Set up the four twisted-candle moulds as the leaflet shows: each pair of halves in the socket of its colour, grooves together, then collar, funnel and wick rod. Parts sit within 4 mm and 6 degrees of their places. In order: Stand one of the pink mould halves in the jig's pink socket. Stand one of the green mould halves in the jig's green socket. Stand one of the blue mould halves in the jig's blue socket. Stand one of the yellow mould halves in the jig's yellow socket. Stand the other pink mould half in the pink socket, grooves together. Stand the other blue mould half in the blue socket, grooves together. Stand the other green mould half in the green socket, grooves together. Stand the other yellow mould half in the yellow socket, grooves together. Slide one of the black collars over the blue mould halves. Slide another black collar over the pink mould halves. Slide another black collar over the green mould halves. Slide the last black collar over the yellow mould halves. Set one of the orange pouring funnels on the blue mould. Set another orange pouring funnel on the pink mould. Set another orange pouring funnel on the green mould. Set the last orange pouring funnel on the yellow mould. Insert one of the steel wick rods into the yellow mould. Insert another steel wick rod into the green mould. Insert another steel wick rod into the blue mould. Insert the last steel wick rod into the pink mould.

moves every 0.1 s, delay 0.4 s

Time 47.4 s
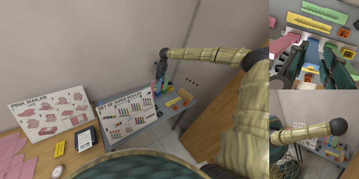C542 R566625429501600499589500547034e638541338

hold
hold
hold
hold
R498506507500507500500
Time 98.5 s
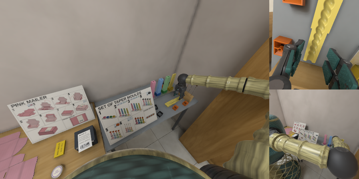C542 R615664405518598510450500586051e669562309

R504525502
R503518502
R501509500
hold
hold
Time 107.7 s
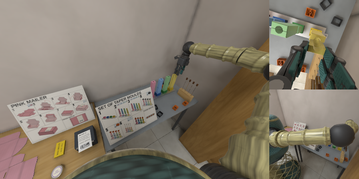C542 R611616438499600502589500546034e653544325

R499507500e501506501
hold
hold
R499500499500499500517
hold
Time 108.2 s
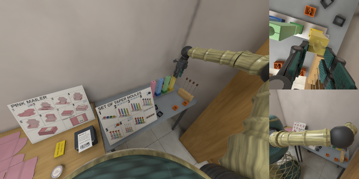C542 R611624439499600502589500546034e653547326

R499500500500500500500
R499499500
hold
hold
R496490506500501500500
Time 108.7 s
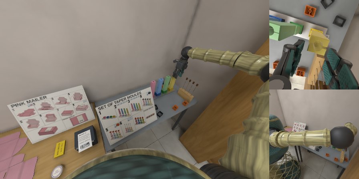C542 R611624438499600502588500547051e654547326

R492481515500502500500
R486481527500504500500
R482488537500508499500e466496532
R482503546499512499500e457505539
R485519550499515500500e451513542
R488534547500517499500e451522541
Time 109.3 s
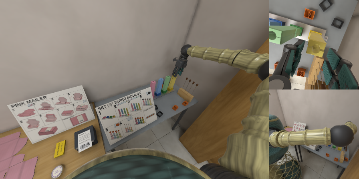C542 R610620442499600503589500546051e650546328

R490542541500517499500e454530536
R490549532500517499500e459535530
R489554525501518499500e465536524
R487557516501517499500e472535518
R487556509501514499500
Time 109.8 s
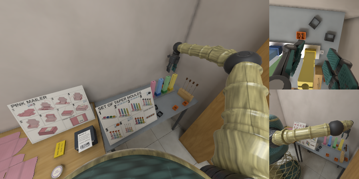C542 R602623463499600501596501527051e627550349

R489545504500510499500
R492531502500507500500
R495516500
R498505499
hold
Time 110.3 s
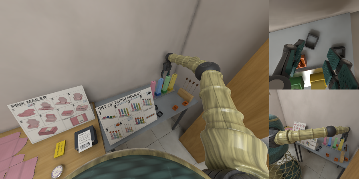C542 R596652478500600499600500496051e607569361

hold
R500507500
R500515500
R500520499
R500519500
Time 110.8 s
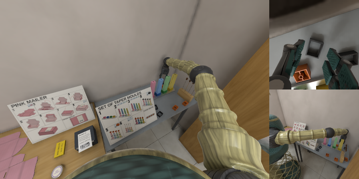C542 R593664479500600499599500487051e604574363

R500516500
R499512499
R499505499
hold
R500499500
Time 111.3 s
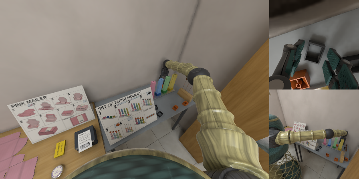C542 R593670478500600499599500487051e602579364

R500500500501500500481
R499500500
hold
hold
hold
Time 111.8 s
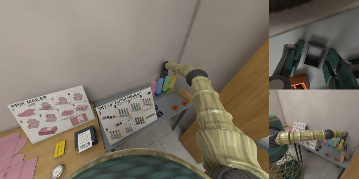C542 R593675478500600499599500487051e601581364

R500499500500500500494
hold
R499499499
hold
hold
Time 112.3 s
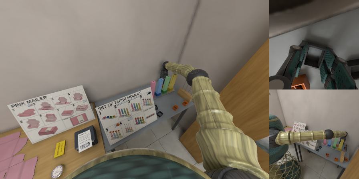C542 R593675478500600500599500487037e602581364

R499487499500501500500e505494499
R497473496500503500500e513483497
R492459488500508500500e522466491
R485452479500514500500e527456488
R480449474499517500500e526454484
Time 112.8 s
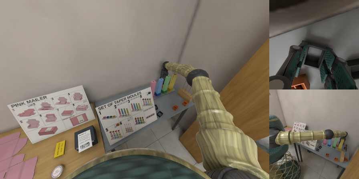C542 R593675478500600500599500487037e602581364

R478449471499519500500e523456484
R477451469499521500500e521458482
R478453467499522501500e518460482
R478454466499523501500e516462481
R478455464499523501500e516465480
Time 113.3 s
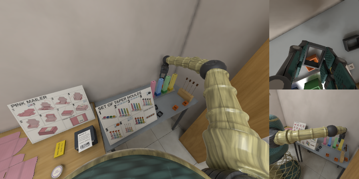C542 R587654471501600501595499469037e614562358

R480457460499522500500e517466477
R483461455499521500500e518469476
R486467451499519501500e521472473
R489474450499516501500e522477472
R493482458498512500500e518485477
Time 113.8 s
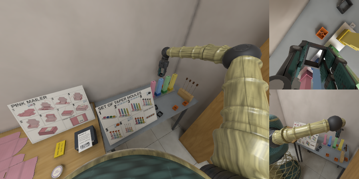C542 R576628453501600501574500433037e625540347

R495489469498507500500
R497496484
R499500495499501500500
hold
R499500500
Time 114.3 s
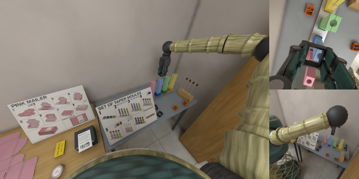C542 R569612428501600501549501413037e636526333

R499500500
R499507500
R500515500
R500516500
R500513499
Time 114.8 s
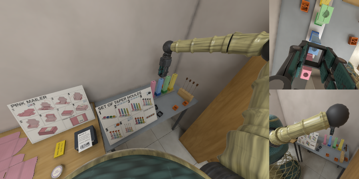C542 R568611424501600500546499411037e638524330

R500511499e502506502
R499510499e502506502
R499513500e501506503
R499519500e500508504
R500529500e499511506
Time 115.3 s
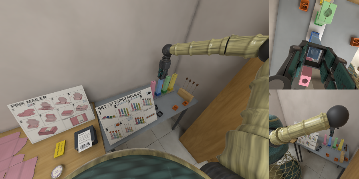C542 R568618424501600500547499411037e637526332

R500537500e498514508
R499539499e498515509
R499534499e498513508
R500524499
R499515499
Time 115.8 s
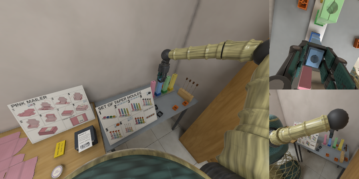C542 R568626424501600500546499411037e638531334

R499506500
hold
hold
hold
hold
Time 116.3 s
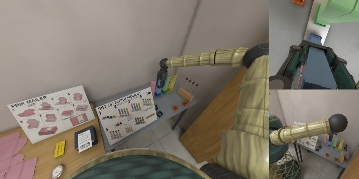C542 R568644424501600500547499412037e636537338

R499500500500500500512
hold
hold
hold
hold
hold
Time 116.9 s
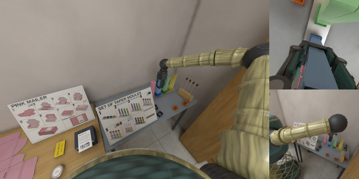C542 R568645424501600500547499411038e636537338

R500487499
R500472499500500500503e504491493
R499456500e505485489
R499449499e504482488
R499453498e503482488
R500464493e504486489
